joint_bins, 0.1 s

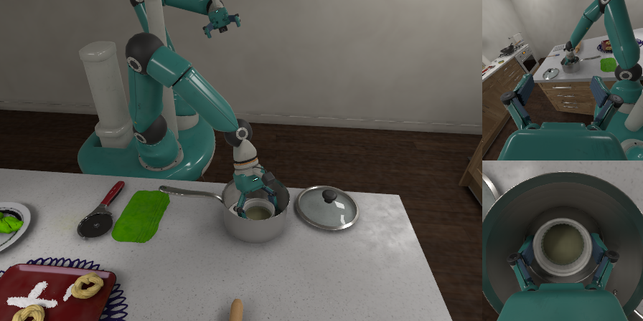R joints 24 10 120 114 -31 76, 434 -465 33, 29 -36 -89, -77 -64 1, 88. L joints 8 -31 132 67 76 59, 267 90 366, 28 -96 -10, -92 -23 -32, 96. Torso joints 520. Camera 442 -1095 677, -8 80 -59, 100 10 0

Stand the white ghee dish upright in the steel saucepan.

128 128 128 128 128 128 255 128 128 128 128 128 128 255 128
